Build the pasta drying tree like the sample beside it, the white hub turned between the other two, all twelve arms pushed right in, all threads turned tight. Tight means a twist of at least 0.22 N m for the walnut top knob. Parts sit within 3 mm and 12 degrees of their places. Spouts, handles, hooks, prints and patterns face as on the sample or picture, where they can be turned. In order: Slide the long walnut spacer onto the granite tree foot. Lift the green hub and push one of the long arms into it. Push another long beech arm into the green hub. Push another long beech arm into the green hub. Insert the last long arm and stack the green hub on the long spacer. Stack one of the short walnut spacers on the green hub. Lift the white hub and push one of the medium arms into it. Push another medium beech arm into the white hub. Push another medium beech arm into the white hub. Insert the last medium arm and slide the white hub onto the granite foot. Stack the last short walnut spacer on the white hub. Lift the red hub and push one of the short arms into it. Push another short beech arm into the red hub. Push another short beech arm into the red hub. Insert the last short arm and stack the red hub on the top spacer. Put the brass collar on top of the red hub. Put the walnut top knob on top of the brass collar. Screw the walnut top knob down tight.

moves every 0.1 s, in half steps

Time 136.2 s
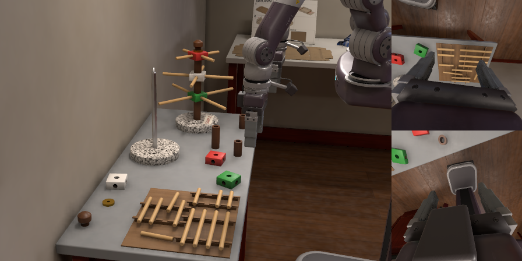C523 R568637657500600500528500596094e608525672 L541641552500600500472500404094e581530574

R502498501 L502498501
B503504504
B510515513
B519528523
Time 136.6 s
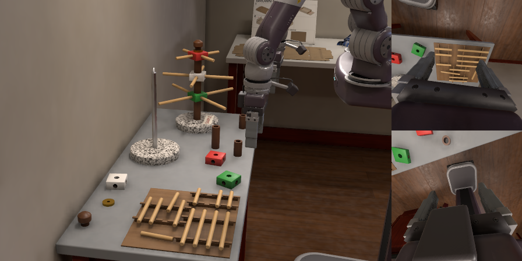C523 R565637653500600500525501597094e605525670 L541640547500600499475499403094e579530571

B524537530
R492502490 B525538531
L498502496 B521532526
B513520516
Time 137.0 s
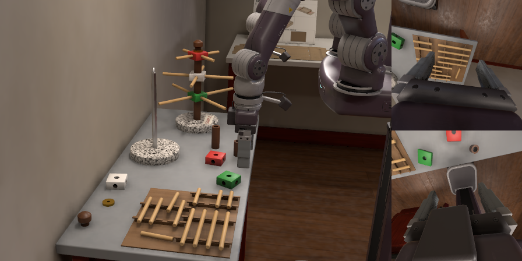C523 R548638631501600501517499598094e589525653 L533642524501600501483501401094e572530553

hold
hold
hold
hold
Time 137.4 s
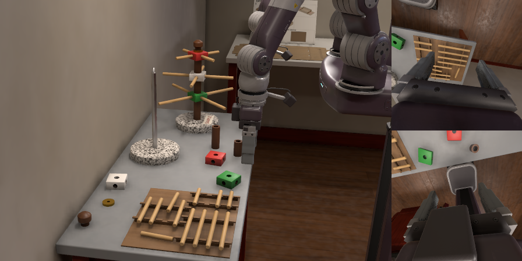C523 R551637633500600500517500599094e588525652 L536640526500600499483499401094e572529551

hold
hold
hold
hold
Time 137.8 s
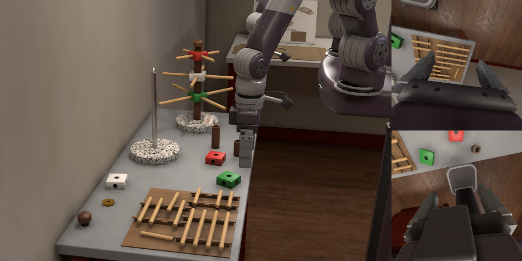C523 R549637631500600500517500599094e587525651 L535641524501600500483500401094e571530550

hold
hold
R500502500 L500502500
R500514500e500516500 L500514500e500516500
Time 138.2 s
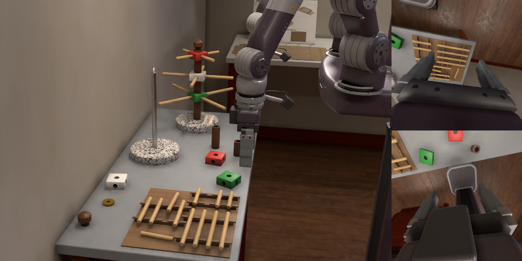C523 R549638632500600500517500599094e587525651 L535641524501600500483500401094e571530550

R502530501e500532500 L502530501e500532500
R503544502e498544499 L503542502e498544499
R503550502e495548497 L503548502e497548498
R503548502e497546498 L503546502e497548498
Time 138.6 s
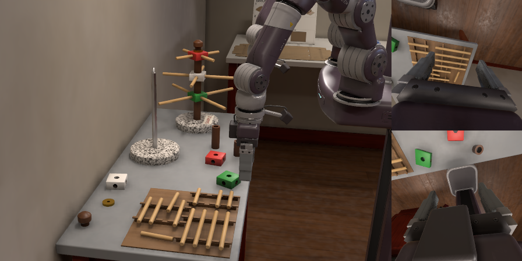C523 R549648632500600500517500599094e587534651 L535652524501600500483500401094e571539550

R502542501e498544499 L502542501e498544499
R502536501e502540501 L502534501e502540501
R503524502e507532504 L502524501e505532503
R503508502
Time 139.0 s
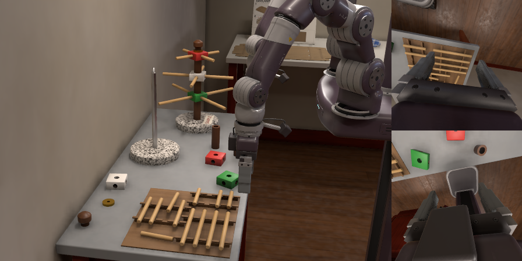C523 R549655632500600500517500599094e587542651 L535659524500600500483500401094e571547550

L503498502
hold
hold
hold
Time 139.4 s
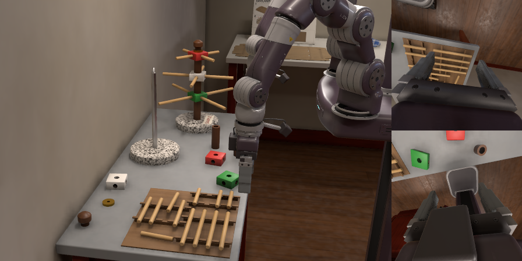C523 R549655632500600500517500599094e587543651 L535658524501600500483500401094e571547550

R507504516500502500500 L499502525503506502500
R516512536500506500500 L495506553506514506500
R523520561500510500500 L490510588510524511500
R531526580500512500500 L487516619517532515460
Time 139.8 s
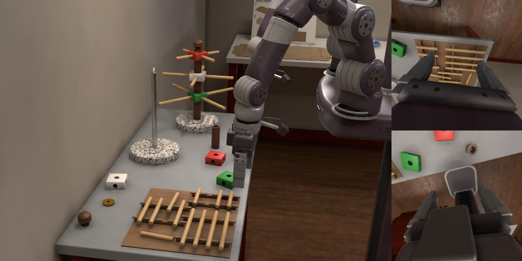C523 R553658641500600500522500598094e587542654 L533660538496600506470504405093e571547554

R532530588499514502500 L487518635519536514460
R532530585502514501500 L486518637519538514469
R526524568502510501500 L486518637520538517500
R519516545500508500500 L486518637522538518500
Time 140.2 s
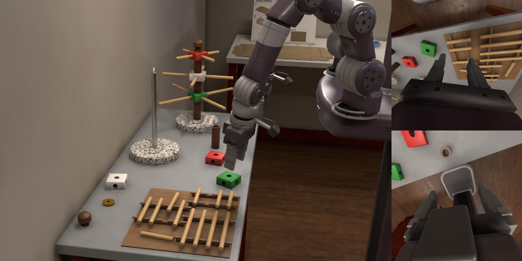C523 R559664657500600499531501595094e586543662 L529665567489597521444512418048e568548564

R511506523 L487518640522540518500
L487516640520540517500
L488516638520538517500
L489516639523538516500
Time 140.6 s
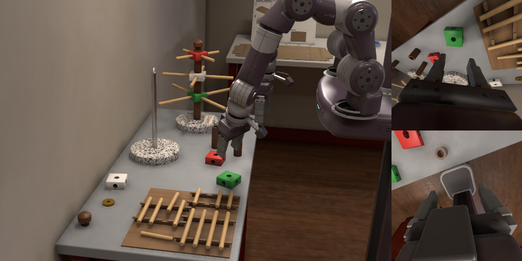C523 R559665658500600500532500595094e586543664 L526670597487592538422514439048e567554576

L488516638523538516500
L488514638522538518500
L490514637522538518500
L490516637521538515500
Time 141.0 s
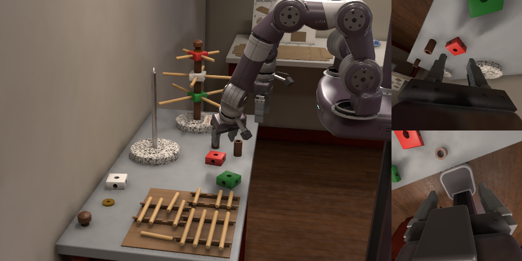C523 R559665658500600500532500595094e586543664 L524673626490583554407511465048e564564588

L490516637521538515500
L491516636520538517500
L492516631520536517500e478558559
L494516621519532514500
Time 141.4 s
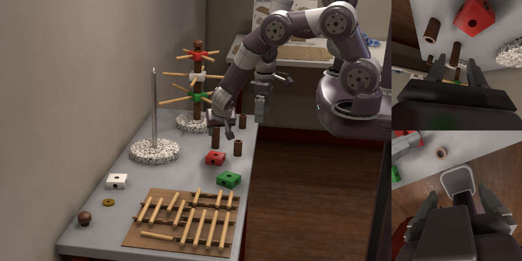C523 R559665658500600500532500595094e586543664 L522678655498575566400504493048e560576601

L496516589514522511500
L500512554509512508500
L501506524505506503500
hold
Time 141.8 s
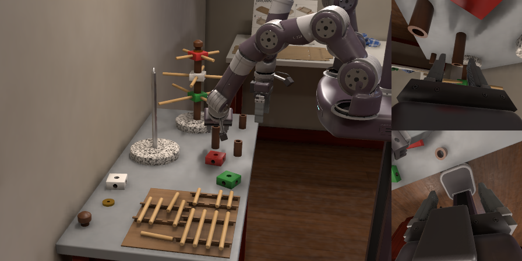C523 R559665658500600500532500595094e586543664 L521680665502571570400500502048e558583607

hold
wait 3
R503498499 L503496499
hold
hold
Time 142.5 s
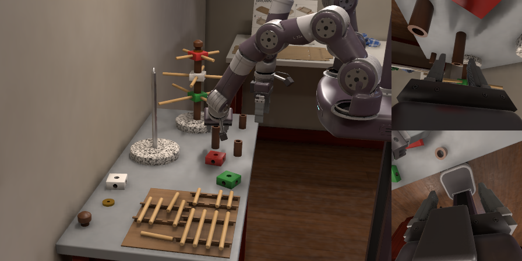C523 R559665658500600500532500595094e586543664 L521680665501571571400500502048e558583607

hold
L500504504
L500512512
L498520522
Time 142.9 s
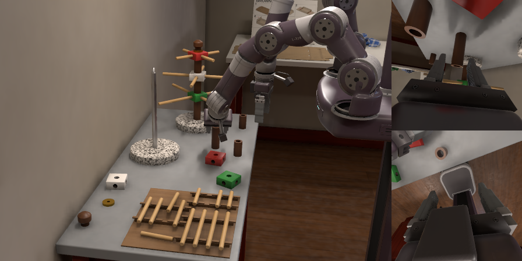C523 R559665658500600500532500595094e586543664 L521682667502571571400500502048e557585608

L497526528501498503500
L498526527
L500524523
L501516517
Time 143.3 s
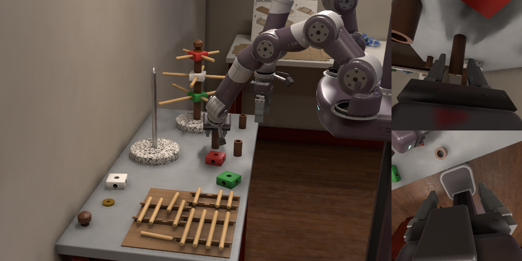C523 R559665658500600500532500595094e586543664 L520688672501571571400499501048e557591611

L501508510
L502502504
L502500501
hold
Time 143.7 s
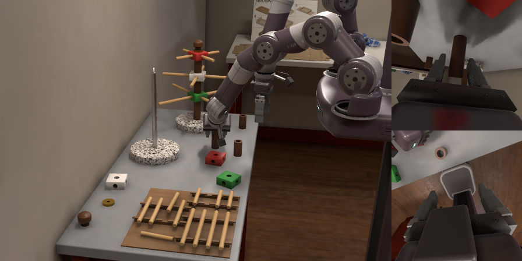C523 R559665658500600500532500595094e586543664 L520689673500571571400499501048e557593612

L501498498500500500460
L501498498500500500460
L503498499500500500460
L503498499
hold
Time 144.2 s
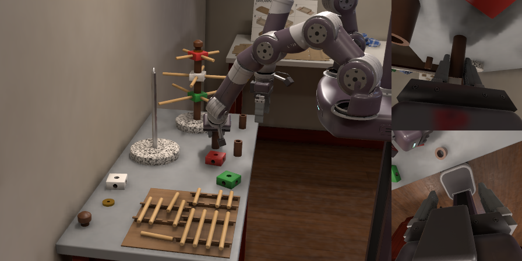C523 R559665658500600500532500595094e586543664 L520689673500571571400499501032e557593612

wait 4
L503498499500500500517
hold
hold
L500498500
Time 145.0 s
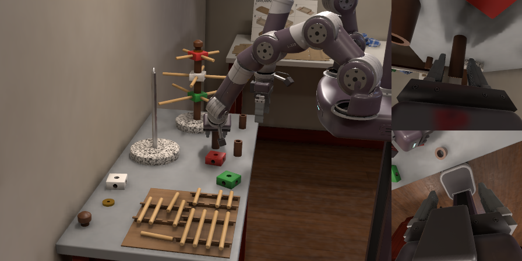C523 R559665658500600500532500595094e586543664 L520689673500571571400499501049e557593612

L500494496
L502484485
L502470471
L500456458
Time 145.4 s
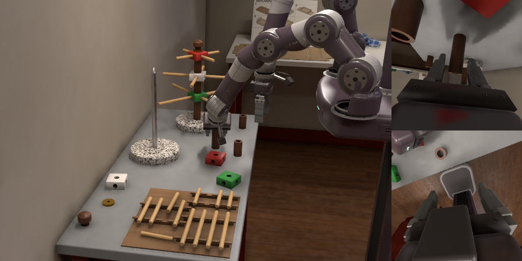C523 R559665658500600500532500595094e586543664 L520685670500571571400499501049e557589610

L501456456
L502464466
L501478479
L501490491
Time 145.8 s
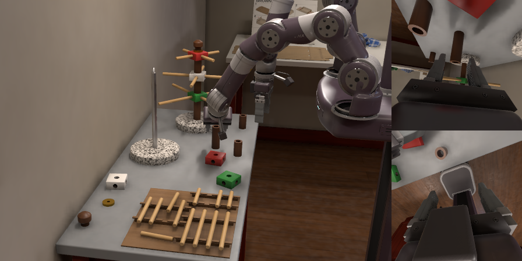C523 R559665658500600500532500595094e586543664 L520678663500571571400499501049e558582605

hold
hold
L503506507
L502514515
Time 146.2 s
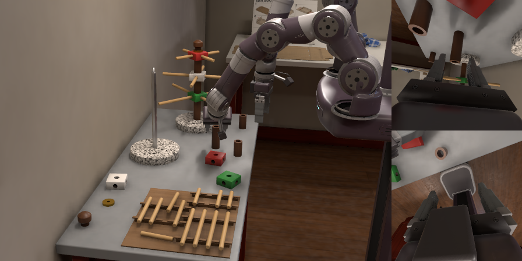C523 R559665658500600500532500595094e586543664 L520679663500571571400499501049e558582606

L502526527
L502534534
L504534535
L503530533
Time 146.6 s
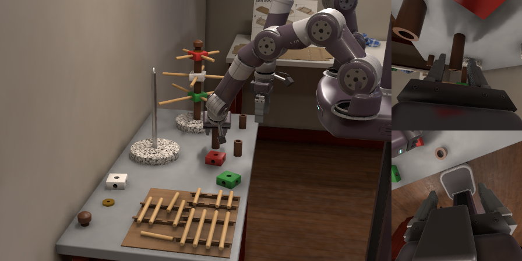C523 R559665658500600500532500595094e586543664 L520685670501571571400500502049e557589610

L502520523
L502512513
L501504506
hold
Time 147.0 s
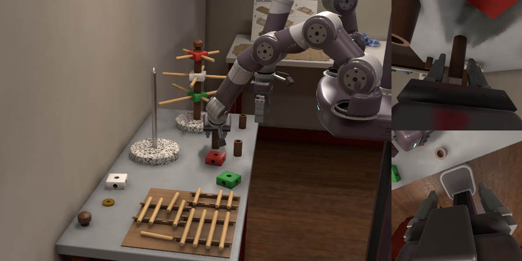C523 R559665658500600500532500595094e586543664 L520689673501571571400500501049e557593612

hold
L501498498500500500460
L501498498500500500460
L503498499500500500460
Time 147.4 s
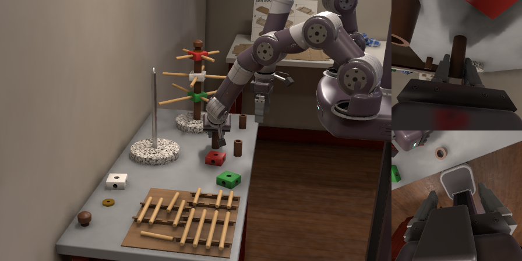C523 R559665658500600500532500595094e586543664 L520689673501571571400500501032e557593612

L503498499502500501490
L503498499502500501490
L500498500500500500490
hold
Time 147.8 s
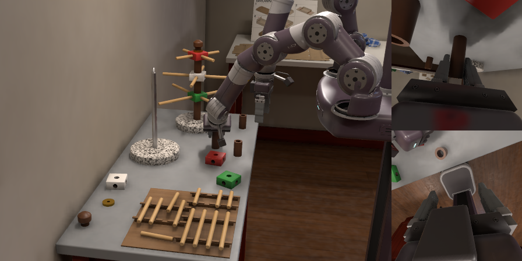C523 R559665658500600500532500595094e586543664 L520689673501571571400499501032e557593612

hold
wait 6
L503498499500500500517
hold
hold
